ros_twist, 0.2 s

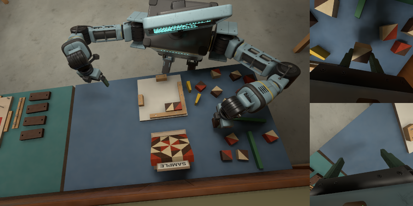R 457 -381 172, -1 0 -100, 0 100 0, 110. L 499 307 99, 0 0 -100, 95 32 0, 47. Base. Camera 795 122 937, -35 -18 -92, -27 96 -9

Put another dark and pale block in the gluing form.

right_twist: {linear: {x: 0.000, y: 0.000, z: 0.000}, angular: {x: 0.00, y: 0.00, z: 0.00}}
right_gripper: {position: 0.110}
left_twist: {linear: {x: -0.009, y: -0.184, z: 0.047}, angular: {x: 0.00, y: 0.00, z: 0.04}}
left_gripper: {position: 0.038}
cmd_vel: {linear: {x: 0.000, y: 0.000}, angular: {z: 0.00}}
